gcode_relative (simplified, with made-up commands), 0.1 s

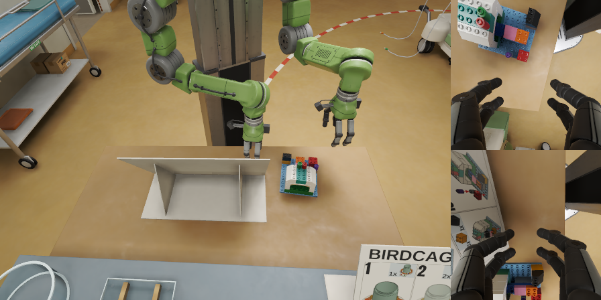R 228 -66 72, 0 0 -100, -83 56 0, 36, tips 18 -26 146, 18 26 146, -18 26 147, -18 -27 146. L 337 186 150, 0 0 -100, -94 34 0, 80, tips 18 48 147, 18 -48 147, -18 -47 147, -18 47 147. Base. Camera 822 -377 802, -65 22 -73, 39 92 -7

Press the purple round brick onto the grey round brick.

M2
